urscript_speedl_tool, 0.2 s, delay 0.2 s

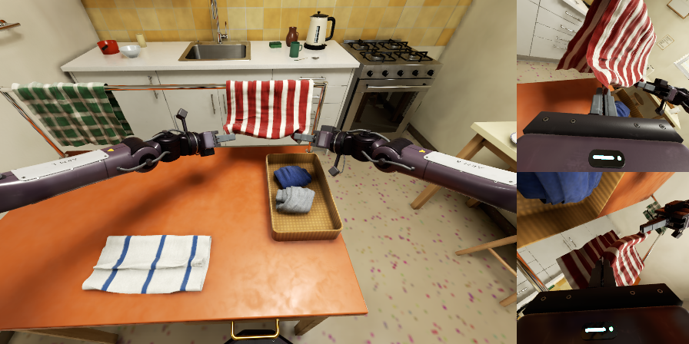R 135 407 555, -76 28 59, -63 -54 -56, 2. L -93 407 553, 76 28 59, 63 -55 -55, 2. Base. Head 0 46. Camera 1412, 0 72 69, 100 0 0

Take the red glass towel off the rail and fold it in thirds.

speedl(in_tool([-0.003, 0.022, -0.018, 0.00, 0.00, 0.18]), a=5) # right
rq_move(255) # right
speedl(in_tool([0.003, 0.020, -0.016, -0.01, 0.01, -0.16]), a=5) # left
rq_move(254) # left
set_base([0.000, 0.000, 0.00])
set_head([0.00, 0.00])
